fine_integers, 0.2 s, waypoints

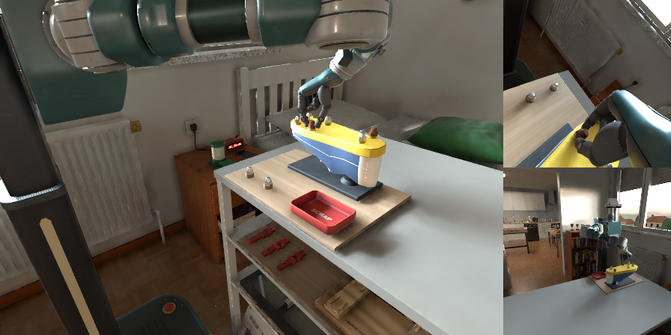R 508 -199 161, 0 0 -100, -38 93 0, 5, tips 16 33 124, 16 60 126, 6 45 63, -10 43 56, -22 42 51. Base. Camera -50 -673 397, 54 71 -45, 79 -62 -4
50773,-19950,16117,-6017,30824,39,486,1603,3261,12388,1552,5980,12561,642,4514,6269,-1002,4294,5562,-2200,4218,5090,0,0,0

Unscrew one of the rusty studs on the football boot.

50725,-19948,16146,-13177,28522,62,0,1656,4735,11883,1860,4253,11931,635,4511,6337,-1012,4320,5539,-2163,4221,5102,-2,-18,-1
